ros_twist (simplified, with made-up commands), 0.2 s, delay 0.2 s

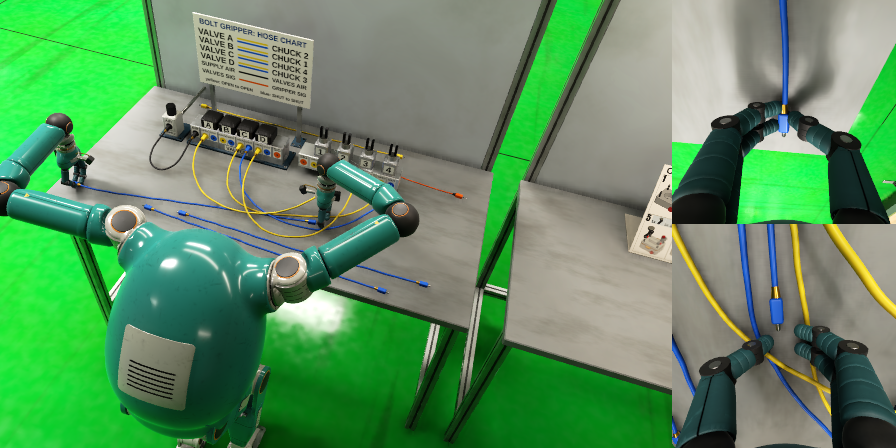R 477 -206 18, -1 1 -100, 99 13 0, 22, tips 0 -20 145, 12 19 147, -12 19 147. L 344 603 22, 0 6 -100, -100 -6 -1, 6, tips 0 12 144, 12 -9 146, -12 -12 146. Base. Camera -707 -496 1293, 67 14 -73, 29 -95 8

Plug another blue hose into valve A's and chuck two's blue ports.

right_twist: {linear: {x: -0.009, y: 0.068, z: 0.000}, angular: {x: 0.00, y: 0.00, z: 0.00}}
right_gripper: {position: 0.023}
right_thumb: {thumb_x: 0.000, thumb_y: 0.000, thumb_z: 0.000}
right_index: {index_x: 0.000, index_y: 0.000, index_z: 0.000}
right_middle: {middle_x: 0.000, middle_y: 0.000, middle_z: 0.000}
left_twist: {linear: {x: 0.000, y: 0.000, z: 0.000}, angular: {x: 0.00, y: 0.00, z: 0.00}}
left_gripper: {position: 0.000}
left_thumb: {thumb_x: 0.000, thumb_y: 0.000, thumb_z: 0.000}
left_index: {index_x: 0.000, index_y: 0.000, index_z: 0.000}
left_middle: {middle_x: 0.000, middle_y: 0.000, middle_z: 0.000}
cmd_vel: {linear: {x: 0.000, y: 0.000}, angular: {z: 0.00}}
